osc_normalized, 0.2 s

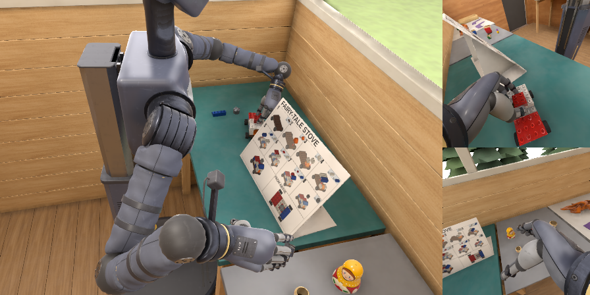R 259 -441 1143, 30 64 -71, 90 -43 0, 96, tips 15 -12 123, 21 106 124, 4 106 125, -13 107 122, -28 104 102. L 417 309 871, -38 3 -92, 9 100 0, 20, tips 17 -23 124, 16 -71 125, 6 -45 63, -11 -43 56, -22 -42 51. Base. Camera 113 -822 1723, 10 74 -67, 99 -9 5

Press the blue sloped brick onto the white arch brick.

[0.000, 0.000, 0.000, 0.000, 0.000, 0.000, -1.00, 0.000, 0.000, 0.000, 0.000, 0.000, 0.000, 0.000, 0.000, 0.000, 0.000, 0.000, 0.000, 0.000, 0.000, 0.000, 0.013, 0.001, 0.078, 0.000, 0.000, 0.000, 0.50, -0.004, 0.023, 0.000, 0.001, -0.016, 0.000, 0.000, -0.001, 0.034, 0.001, 0.004, 0.024, 0.003, 0.013, 0.015, 0.000, 0.000, 0.000]
